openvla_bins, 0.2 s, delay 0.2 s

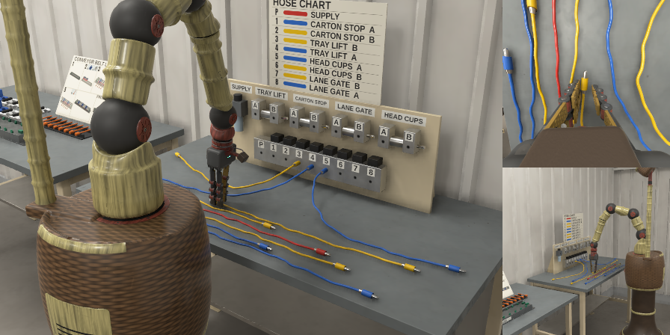R -99 96 1813, -6 90 42, 53 -33 78, 25. Base. Camera 805, -2 -92 -38

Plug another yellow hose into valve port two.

128 128 128 129 127 130 48 128 128 128
